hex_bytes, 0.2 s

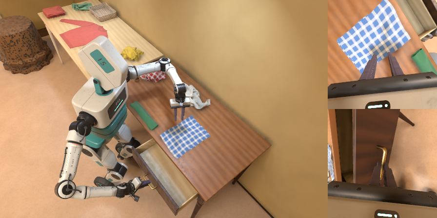R -61 1435 544, 56 69 45, -55 72 -43, 11. L 146 1206 919, 3 99 -17, -99 0 -15, 36. Base. Camera 2118, 3 77 64, 100 -3 0

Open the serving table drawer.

800800800800800800FFC800800800800800800B78800800800
